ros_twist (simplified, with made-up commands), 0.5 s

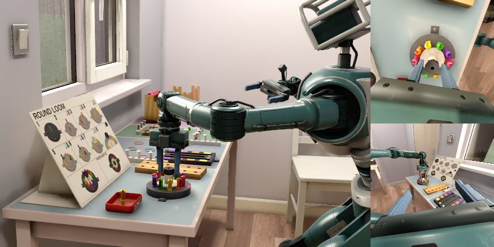R 327 -253 989, 51 86 -7, 83 -47 28, 110. L 509 234 812, 0 0 -100, -100 1 0, 42. Base. Camera 20 1576 1259, 30 -93 -21, -95 -32 2

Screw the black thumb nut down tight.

right_twist: {linear: {x: 0.000, y: 0.000, z: 0.000}, angular: {x: 0.00, y: 0.00, z: 0.00}}
right_gripper: {position: 0.110}
left_twist: {linear: {x: 0.000, y: 0.000, z: 0.000}, angular: {x: 0.00, y: 0.00, z: 2.08}}
left_gripper: {position: 0.042}
cmd_vel: {linear: {x: 0.000, y: 0.000}, angular: {z: 0.000}}
